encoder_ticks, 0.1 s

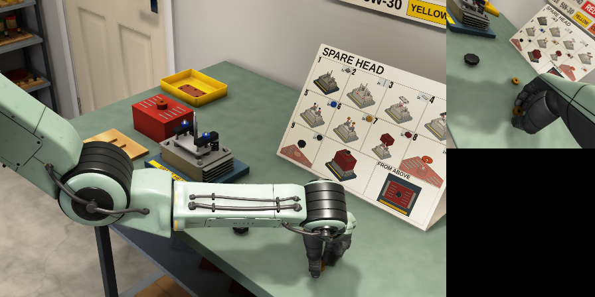R joints 50 38 49 35 -71 -70, 593 -424 19, 0 0 -100, 97 22 0, 21, tips 20 36 149, 30 76 150, 8 75 150, -14 49 80. Torso joints 752. Base. Camera -167 -759 785, 68 51 -53, 59 -80 0
2616,2475,2603,2442,1242,1252,21,20,36,149,30,76,150,8,75,150,-14,49,80,752,0,0,2048

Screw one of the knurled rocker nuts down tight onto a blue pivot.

2615,2476,2600,2443,1244,1250,13,21,46,146,30,72,148,8,71,148,-14,49,77,752,0,0,2048
